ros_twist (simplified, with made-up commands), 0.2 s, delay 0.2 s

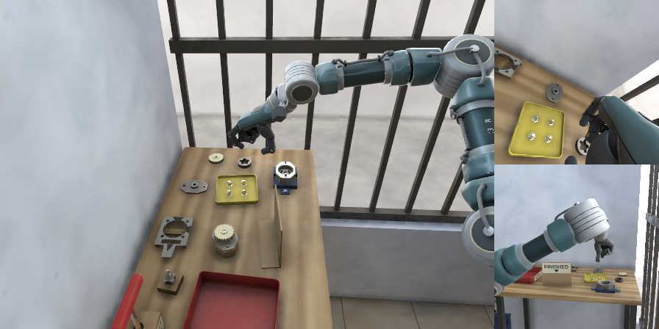R 351 -620 111, 1 -1 -100, 81 -59 2, 28, tips 16 17 110, 16 76 107, 6 44 74, -10 40 66, -21 39 59. Base. Camera 554 82 621, -21 -77 -60, -96 28 -3

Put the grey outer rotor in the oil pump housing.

twist: {linear: {x: -0.008, y: -0.168, z: -0.130}, angular: {x: 0.00, y: 0.00, z: -0.45}}
gripper: {position: 0.030}
thumb: {thumb_x: 0.000, thumb_y: 0.000, thumb_z: 0.000}
index: {index_x: 0.000, index_y: 0.000, index_z: 0.000}
middle: {middle_x: 0.000, middle_y: 0.000, middle_z: 0.000}
ring: {ring_x: 0.000, ring_y: 0.000, ring_z: 0.000}
little: {little_x: 0.000, little_y: 0.000, little_z: 0.000}
cmd_vel: {linear: {x: 0.000, y: 0.000}, angular: {z: 0.00}}
